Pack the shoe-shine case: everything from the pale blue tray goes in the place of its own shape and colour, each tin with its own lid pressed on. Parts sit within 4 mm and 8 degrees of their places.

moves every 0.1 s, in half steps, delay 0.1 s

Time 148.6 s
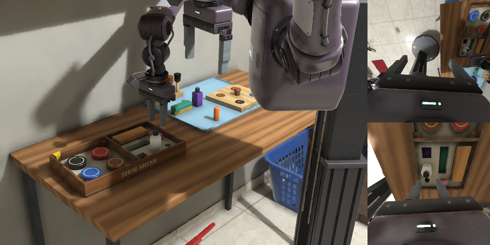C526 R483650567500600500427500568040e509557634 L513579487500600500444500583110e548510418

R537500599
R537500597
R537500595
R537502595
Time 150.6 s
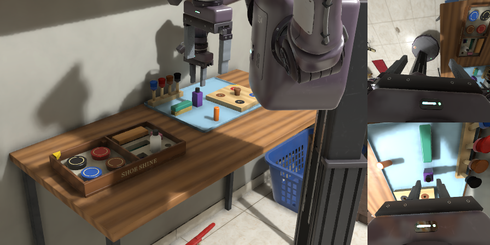C526 R515658658500600500428500570040e581557650 L513579487500600500444500583110e548510418

hold
R502500498
hold
hold
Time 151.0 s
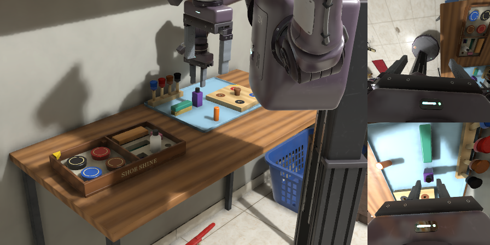C526 R515658658500600500428500570040e581557650 L513579487500600500444500583110e548510418

hold
hold
R502496496
hold
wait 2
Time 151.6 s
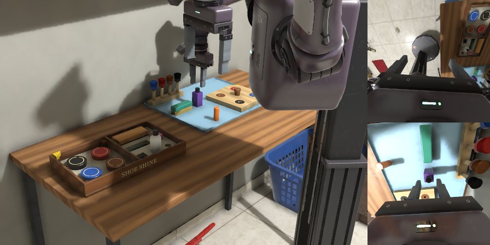C526 R515658657500600500428500570040e581557650 L513579487500600500444500583110e548510418

R502518498500500502500
R502538498
R500546498
R502546498
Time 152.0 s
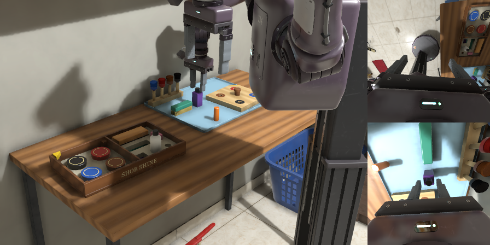C526 R515664657500600500428500570040e580557650 L513579487500600500444500583110e548510418

R502534498
R502518498
hold
R502500498
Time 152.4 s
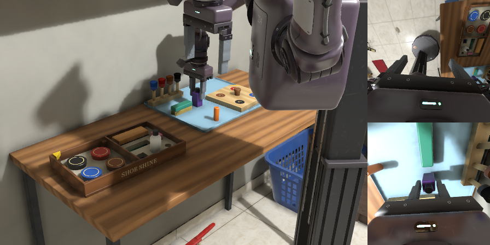C526 R515671657500600500428500570040e576558651 L513579487500600500444500583110e548510418

hold
hold
R502498498500502500496
hold
hold
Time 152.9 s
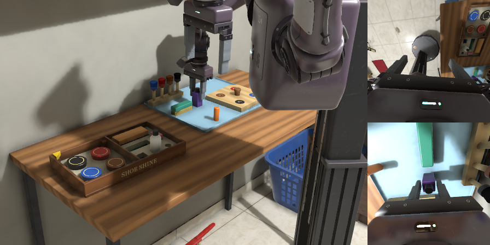C526 R515671657500600500429500570040e576558651 L513579487500600500444500583110e548510418

R502496498502500500496
hold
R502498498500500500496
hold
